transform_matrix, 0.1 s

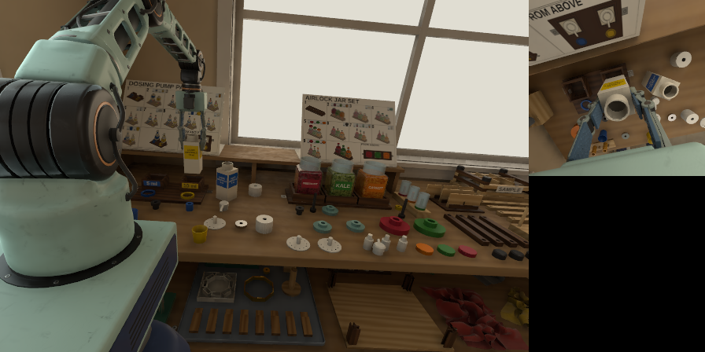R 672 7 1051, -2 -1 -100, 1 -100 1, 55. Base. Camera -255 -218 1289, 94 -4 -35, -2 -100 8
matrix: 1.000 0.012 -0.016 0.672 0.012 -1.000 -0.010 0.007 -0.016 0.010 -1.000 1.051; gripper: 0.055
base: 0.000 0.000 0.000

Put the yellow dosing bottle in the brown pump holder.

matrix: 1.000 0.007 -0.004 0.675 0.007 -1.000 -0.010 0.017 -0.004 0.010 -1.000 1.028; gripper: 0.045
